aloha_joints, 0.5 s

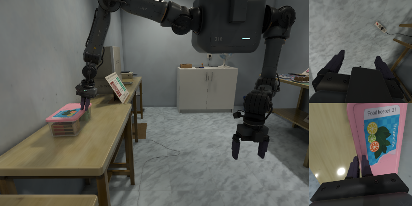R joints -36 113 -75 93 19 2 -78, 26 -770 105, 0 -26 -97, 0 -97 26, 12. L joints 8 -6 -38 86 -4 -96 42, 390 -37 14, 0 0 -100, 0 -100 0, 94. Torso joints 440. Base. Camera 962 -423 408, -96 4 -29, 5 100 -1
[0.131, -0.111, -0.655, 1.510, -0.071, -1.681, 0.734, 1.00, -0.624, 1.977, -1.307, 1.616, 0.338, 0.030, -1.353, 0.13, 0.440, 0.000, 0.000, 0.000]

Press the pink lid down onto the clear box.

[0.131, -0.112, -0.655, 1.509, -0.071, -1.680, 0.734, 1.00, -0.622, 1.983, -1.312, 1.622, 0.341, 0.029, -1.351, 0.23, 0.440, 0.000, 0.000, 0.000]
